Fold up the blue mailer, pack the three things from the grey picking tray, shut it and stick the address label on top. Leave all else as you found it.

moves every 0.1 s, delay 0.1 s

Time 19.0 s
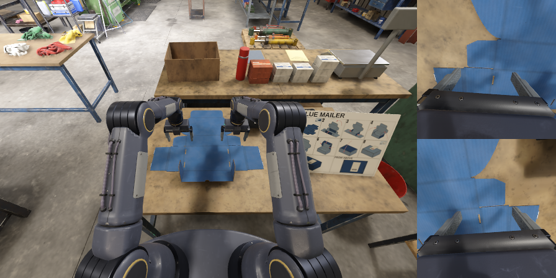C551 R534678395498600499600502500110e546581329 L464678395503600499600497500110e453580329 E500550

hold
R500500499
hold
hold
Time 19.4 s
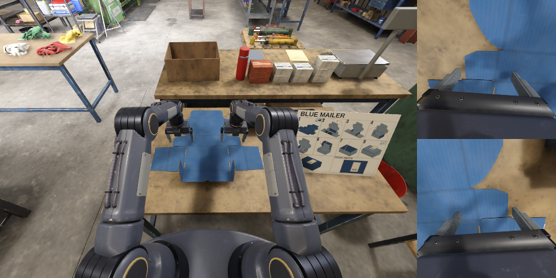C551 R534682397497600500600503500110e546583330 L464682397503600500600497500110e453582330 E500550

hold
hold
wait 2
R499506502 L500507502500499500500
R497513505500499500500 L501514504
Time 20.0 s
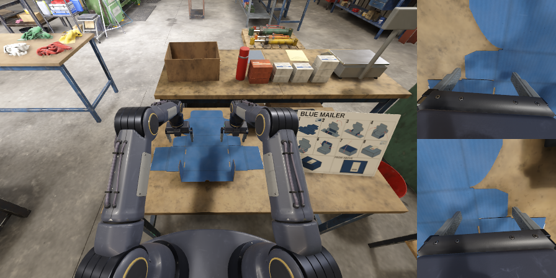C551 R534684398497600500600503500110e546584330 L464684398503600500600497501110e453583331 E500550

R496512504 L503512503
R495504501 L505503500
R494501499 L506501499
R493499499 L506500499
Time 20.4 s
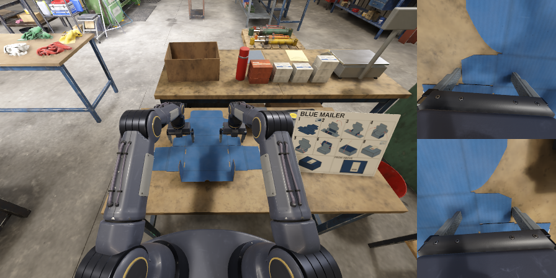C551 R533686399497600500600503501110e545588332 L465686399502600500600498501110e454586332 E500550

R495494499500500503500 L505494499500500497500
R495487499500500505500 L505487499500500495500
R494480499500500507500 L506480499500500493500
R493478498500499508500 L507478498500500491500
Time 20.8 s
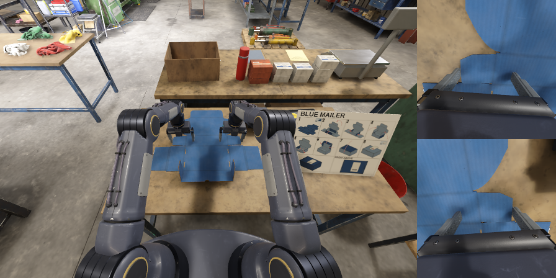C551 R532681399492600500600508501110e547585331 L465681399508600500600492501110e452584331 E500550

R491478498500500510500 L509478498500500490500
R489477498500500511500 L511478499501501490500
R486477498500500510500 L514477499501501490500
R488479498500500509500 L512479499500500490500
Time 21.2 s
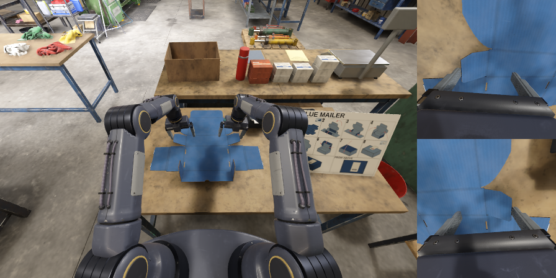C551 R530673399481598500598519501110e552581329 L468673399519598501598481501110e447579329 E500550

R504488499500500508500 L496488498499500492500
R522500499500500507490 L478500498500500494490
R526517500500500505500 L475517498500500495500
R516528499500500503480 L483529499500500496480
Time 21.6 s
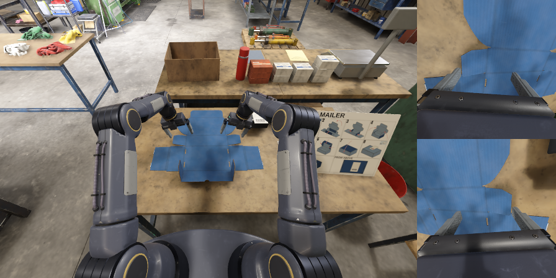C551 R535673399472596500596528501110e559581329 L463673398528596500596472501106e440580328 E500550

R506528499500500503500 L493528499500500497500
R499516499500500503470 L501515499501500498488
R494502498 L508502498501500498500
R489493498500500502488 L511493499500500498490
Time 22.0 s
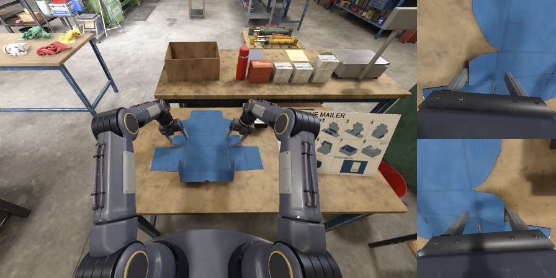C551 R536681399469595500595531501080e561587330 L462681398531595500595469501080e437585330 E500550

R487486499500500503500 L512486499500500497500
R485484499500500503490 L515483499500500497490
R484483499500500503500 L517483499500500496500
R480483498500500504490 L520484499500500495490
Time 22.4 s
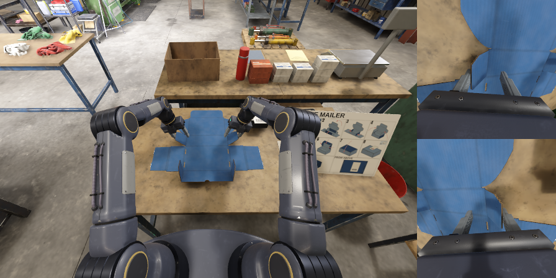C551 R530675399465594500594535500060e560584329 L468675398535594500594465501060e438582329 E500550

R479488499500500505500 L521488499500500495500
R479494499500500505495 L521494499500500495495
R479501498500500505500 L522501500500500495500
R478505498500500505500 L522506500500500496500
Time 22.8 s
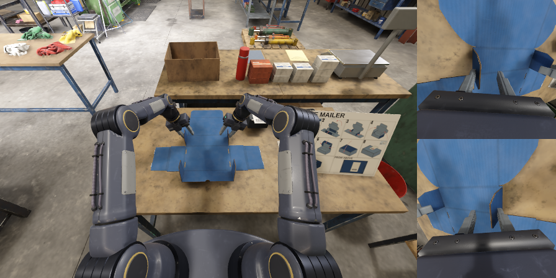C551 R521672399459591500591541500045e559584330 L476672398542591500591458501046e440582329 E500550

R480511498500500504500 L520510499500500496500
R483514499500500504500 L517514499501500497500
R488515499 L511515499501500497500
R493513499500500502500 L508513499500500497500
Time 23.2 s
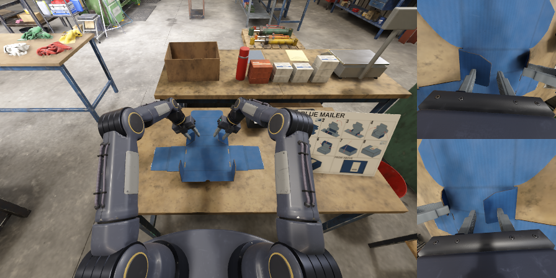C551 R514677399454589500589546500045e557588331 L483677398546589500589454501045e441586331 E500550

R496509499 L504510499
R498506499500500501500 L502506499
R499503499 L501503499
hold
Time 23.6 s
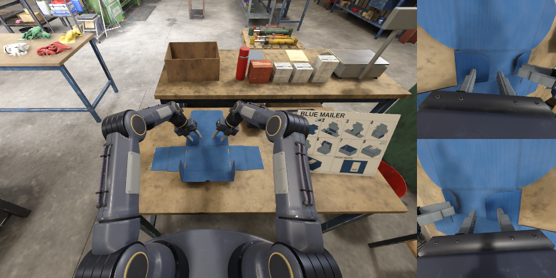C551 R513680399453588499588547500045e557590332 L485680399547588500588453501045e441589332 E500550

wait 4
L500500498
hold
hold
hold
R506484498501500496504 L494483498500500505505
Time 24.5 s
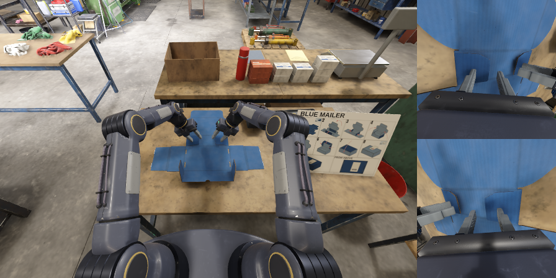C551 R513680399453588499588547500045e557590332 L485681398547588500588453501045e441589332 E500550

R513467497501500491517 L487467496500500509517
R519456491501500489500 L482456491500500511500
R522459484500500489532 L478460484500500511524
R529470479500500489500 L472470478500500511500
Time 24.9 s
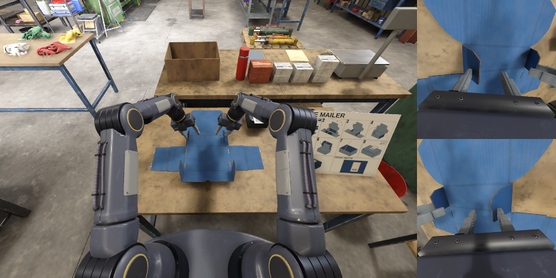C551 R521664395468595500595532501065e556576326 L476664394533595501595467501078e443575326 E500550

R536483475500500488534 L465482473500500512516
R545500472500500488500 L457499471499500512500
R551510471500500487518 L450510469499500513514
R552517471499500487500 L449518470499500513500
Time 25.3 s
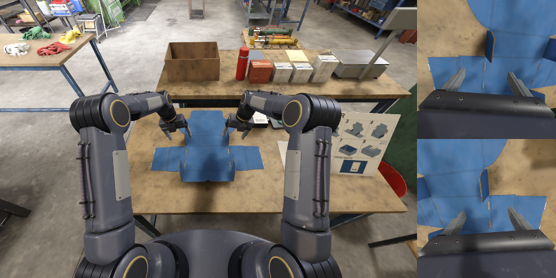C551 R537664385482598501598518501104e559565319 L461664384518598500598482501105e440564318 E500550

R549519472499500488505 L451519471500500512505
R541522476500500490500 L459522475500500510500
R531526480500500493500 L470526479500500507500
R520530485 L482530484
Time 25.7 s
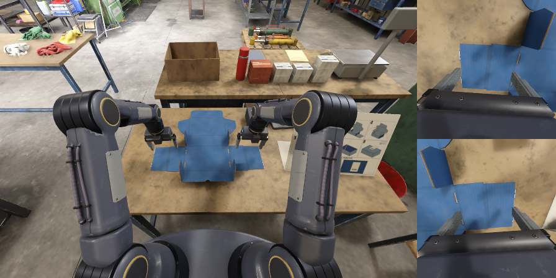C551 R555675374497600500600503500109e561562317 L443675373504600500600496501110e438562316 E500550

R512531488 L489531487
R505520493 L495520492
hold
L500499499
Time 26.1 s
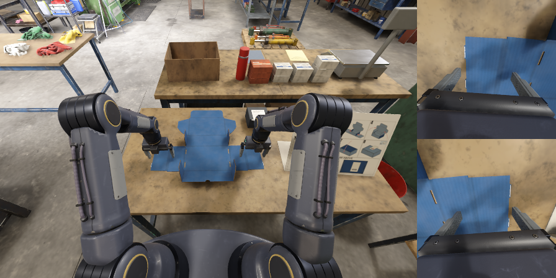C551 R557682372497600500600503501109e562566319 L441682371503600500600497501110e437565318 E500550

R500499498
hold
R500500499 L501501499
R500507500 L502507499
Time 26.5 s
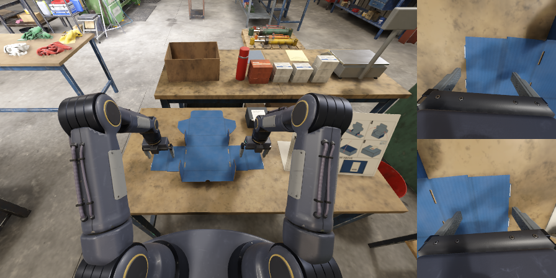C551 R557682372497600500600503501109e562566319 L441682371503600500600497501110e437565318 E500550

R499513500 L504513499
R497511500500499500500 L505511499
R495504500 L506504499
R494501499 L507501499
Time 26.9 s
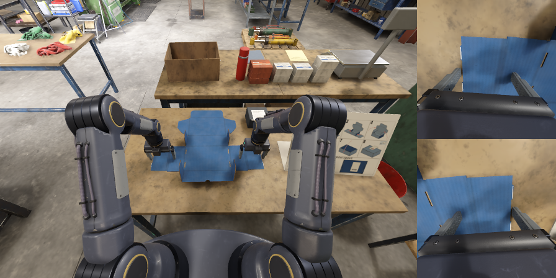C551 R557686372497600500600503501109e562568321 L442686371502600500600498501110e438567320 E500550

R493499499 L508500499
R494493499500500503500 L506494499500500497500
R494486499500500505500 L506486499500500495500
R493480498500500507500 L507480499500500493500
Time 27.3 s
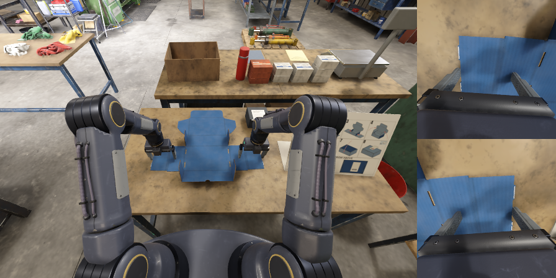C551 R556683372495600500600505501110e563567319 L443684371504600500600496501110e437566319 E500550

R492478498500500508500 L509477499500500491500
R489477498500499510500 L511477499500501490500
R487476499500499511500 L513475500501501489500
R485475499500500511500 L515475500501500489500
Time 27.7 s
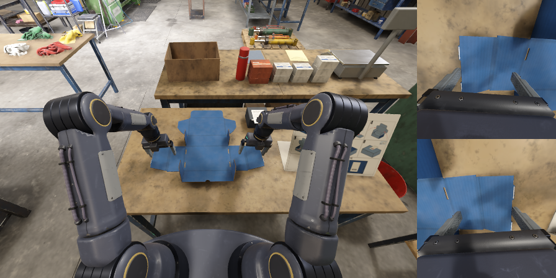C551 R554674372484599500599516501110e569563315 L445674371516599500599484501110e431562314 E500550

R487478499500500509500 L513478499500500491500
R503490499 L497490499
R521504499500499502500 L479504499500500498500
R522521500500500498500 L477521499500500501500
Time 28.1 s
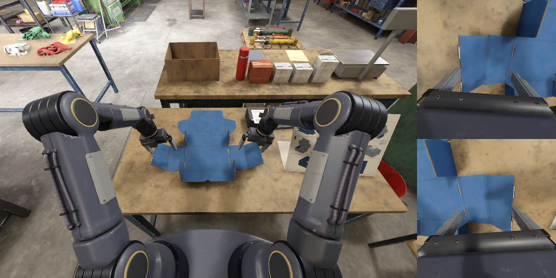C551 R557671372478598500598522501109e573562313 L442671371522598500597478501110e427561312 E500550

R513531500500500496500 L487531499500500504500
R502529499500500496500 L498529499500500504500e509514515
R497520499 L504520499500500503500
R496509498 L504508499
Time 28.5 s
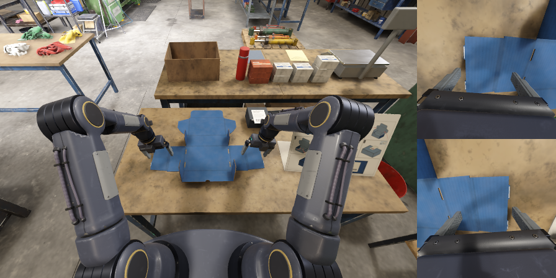C551 R558681372482598499598518501109e572567317 L441681371518598500598482501110e428566317 E500550

hold
hold
hold
R497501500500500497500 L503501499501500502500
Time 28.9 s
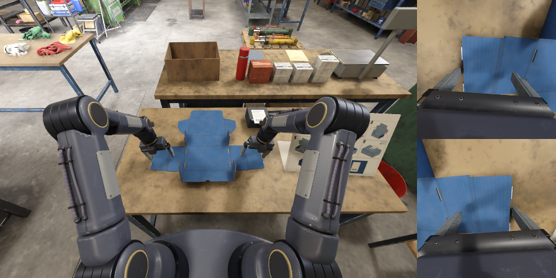C551 R558682372482598500598518501109e572568318 L441682371517598500598483501110e429566318 E500550

R495503500501500495500 L506504499501500504500
R493505499501500495500 L507505500500500505500
R494504499500500496500 L506504499500500505500
R494497499 L506497499500500502500
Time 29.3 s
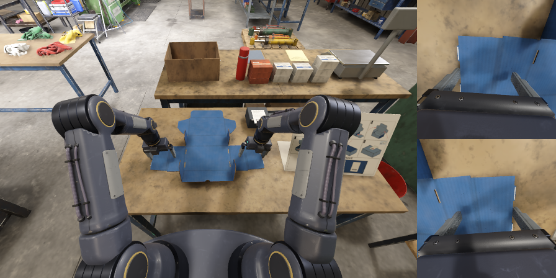C551 R556684372489599500599511501110e567567319 L443684371511599500599489501110e434566319 E500550

R493489499500500502500 L507490499500500498500
R490482498500500504500 L509482499500500495500
R488479498500499505500 L512479499500501495500
R485480498 L515479499
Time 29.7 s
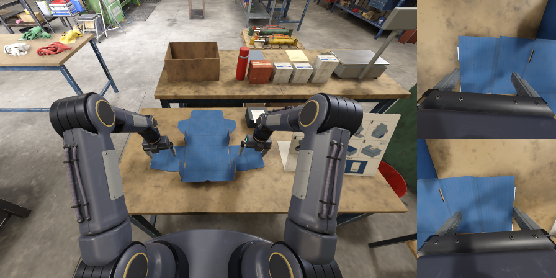C551 R555678372488599500599512501110e567564317 L444678371513599500599487501110e433563316 E500550

R482482498 L517482499
R480486498500500501500 L520486499500500499500
R479488499500500500500 L521488499500500500500
R477492498500500499500 L522491500500500501500
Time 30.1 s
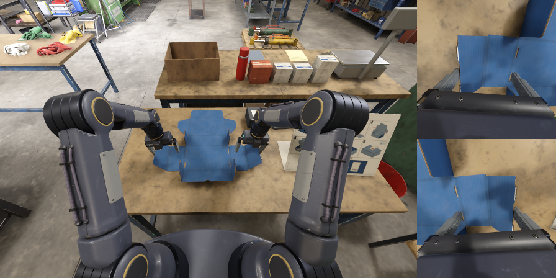C551 R547671372488599500599512501110e563561314 L452671371512599500599488501110e437559314 E500550

R476493498 L523494500
R475494498500500501500 L524494500500500499500
R476492499499500504489 L525491499500500496489
R476486499500500507500 L524485499500500493500
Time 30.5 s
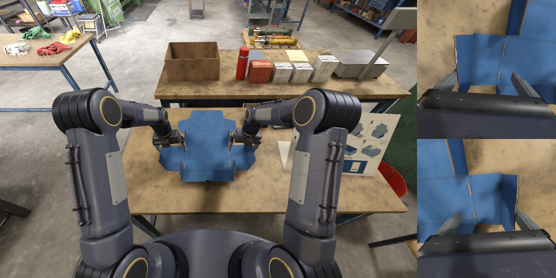C551 R539669372487599500599513501110e559559314 L460669371513599500599487501110e442558313 E500550

R477479499500500509472 L523479499500500491472
R476476498500499510500 L523476500501500490500
R475477499500500511460 L525477500501500490473
R474482498500500510474 L525482500500500490500
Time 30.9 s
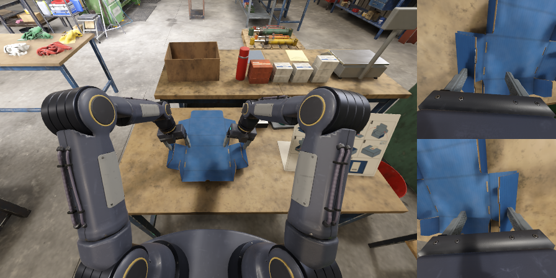C551 R528659372473596500596527501067e561557311 L471659371527596501596473501063e439555310 E500550

R475488498500500510472 L525488499500500490478
R476494499500500509500 L524494499500500490500
R479499499500500508488 L522499499500500491489
R480503499500500508500 L520503500500500492500
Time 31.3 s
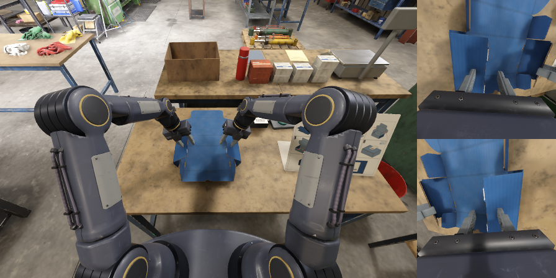C551 R520657372463593500593537501037e563557312 L479657371538593500593462501038e437556311 E500550

R483505498500500508500 L517505500501500493500
R486507498499500507500 L515507500501500494500
R488507498499500505500 L512507499500500494500
R492505499500500503500 L507504499
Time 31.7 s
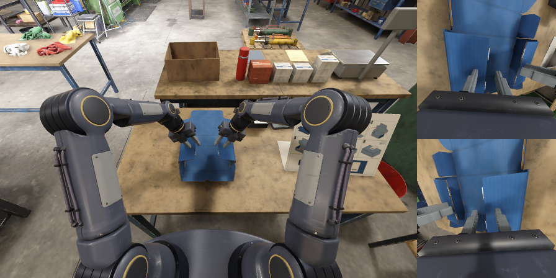C551 R513660372454589499589546501037e564560314 L486660371546589501589454501038e436559313 E500550

Re498501502
R500500499 L501500499
hold
hold
